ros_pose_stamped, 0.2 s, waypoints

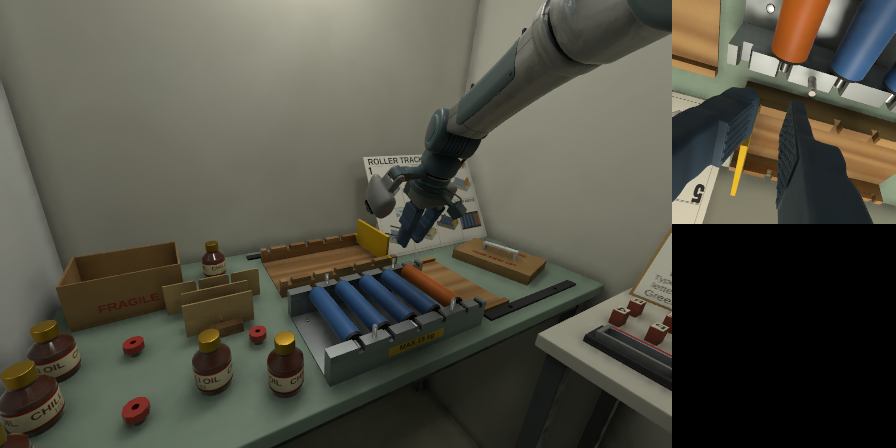R 581 -213 119, 36 -1 -93, 3 100 0, 20. Base. Camera 117 223 377, 82 -46 -34, -48 -88 3
pose: {position: {x: 0.5813, y: -0.2126, z: 0.1190}, orientation: {x: 0.014, y: 0.983, z: -0.002, w: 0.185}}
gripper: {position: 0.0196}
base: {forward: 0.0000, left: 0.0000, turn_left: 0.000}

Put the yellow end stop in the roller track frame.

pose: {position: {x: 0.6330, y: -0.2207, z: 0.1208}, orientation: {x: 0.014, y: 0.975, z: -0.003, w: 0.220}}
